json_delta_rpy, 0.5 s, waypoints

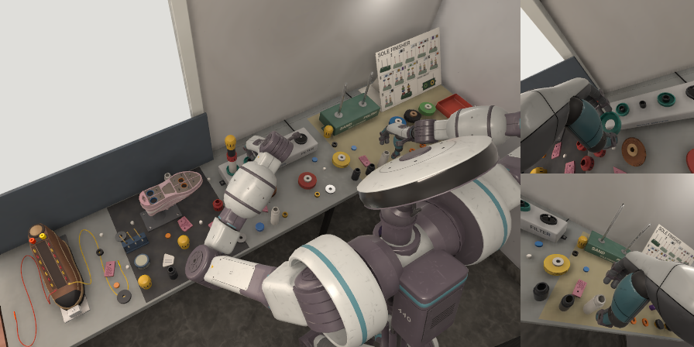R 503 -540 137, 0 0 -100, 97 -25 0, 62, tips 21 17 153, 34 99 155, 9 99 154. L 675 -1 213, 3 -11 -99, -96 -27 0, 47, tips 22 -23 153, 34 -91 154, 9 -91 154. Base. Camera -110 476 1403, 50 -30 -81, -51 -86 1

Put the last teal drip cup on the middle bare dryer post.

{"right": {"position": {"x": 0.0, "y": -0.5, "z": -0.3}, "thumb": {"thumb_x": 0.0, "thumb_y": -0.3, "thumb_z": 0.1}, "index": {"index_x": 0.0, "index_y": 0.3, "index_z": 0.0}, "middle": {"middle_x": 0.0, "middle_y": 0.4, "middle_z": -0.1}}, "left": {"position": {"x": 50.9, "y": -92.7, "z": -2.8}, "rotation": {"roll": -0.6, "pitch": 0.3, "yaw": -8.6}, "grip": 0.28, "thumb": {"thumb_x": 3.6, "thumb_y": -35.4, "thumb_z": -9.5}, "index": {"index_x": -2.3, "index_y": 18.1, "index_z": -4.0}, "middle": {"middle_x": -0.5, "middle_y": 16.7, "middle_z": -5.0}}, "base": {"forward": -0.1, "left": 0.0, "turn_left": 0.0}}
